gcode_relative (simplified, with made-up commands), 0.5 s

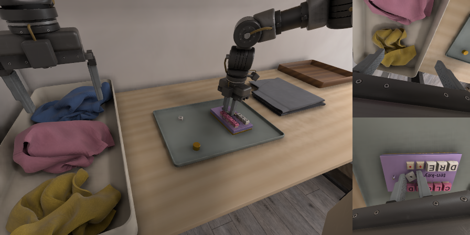R 441 -533 42, 0 0 -100, -98 18 0, 23. L 550 -36 252, 0 0 -100, -36 -93 0, 110. Camera 192 21 423, 56 -58 -59, -71 -70 1

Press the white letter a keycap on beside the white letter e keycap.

T1 G91 G1 X0.2 Y0.1 Z3.5 A0.0 B0.0 C0.0 S0.0
